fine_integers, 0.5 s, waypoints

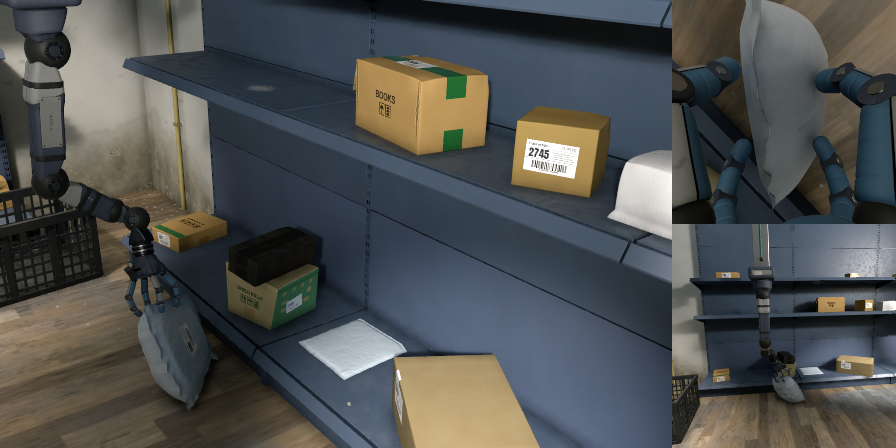R 152 -146 236, -4 -41 -91, 2 91 -41, 95, tips 0 -57 147, 45 1 147, 0 54 146, -60 0 147. Base. Camera -454 -1889 1217, 53 76 -38, 82 -57 1
15238,-14554,23559,-473,-30436,6455,9509,0,-5746,14676,4491,93,14719,47,5362,14649,-5978,-41,14666,0,0,0

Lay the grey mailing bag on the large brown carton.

13230,-14734,29010,-481,-30425,6501,9171,0,-5715,14650,4353,20,14707,-29,5093,14639,-5895,-13,14618,-3,60,0
